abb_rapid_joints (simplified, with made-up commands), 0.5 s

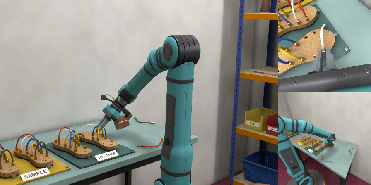R joints 12 -8 131 50 63 65, 549 49 59, 21 65 -73, 97 -26 5, 10. Camera -980 1003 627, 77 -61 -21, -62 -79 1
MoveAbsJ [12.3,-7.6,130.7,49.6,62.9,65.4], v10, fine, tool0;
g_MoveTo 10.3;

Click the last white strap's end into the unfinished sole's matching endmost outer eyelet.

MoveAbsJ [12.0,-6.7,131.7,50.4,61.5,64.0], v10, fine, tool0;
g_MoveTo 0.3;
